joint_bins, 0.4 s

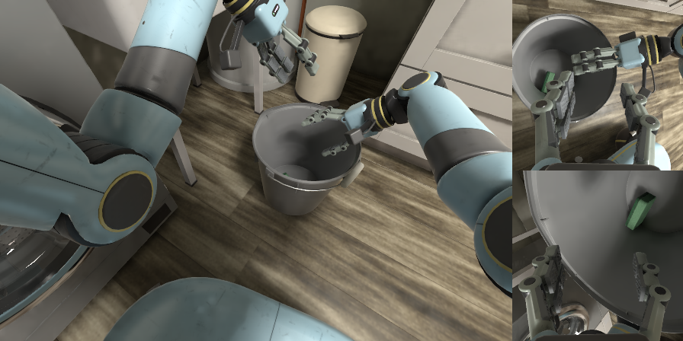R joints 48 -12 54 33 -75 14, 592 26 277, 3 68 -73, -29 -69 -66, 78. L joints 34 -4 109 30 -98 -5, 572 95 454, 28 -56 -78, -33 -82 46, 55. Torso joints 44. Head 21 55. Camera 167 26 699, 53 21 -82, 36 -93 0

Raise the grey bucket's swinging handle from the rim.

125 142 174 115 66 154 192 128 128 128 128 128 128 134 128 128 128
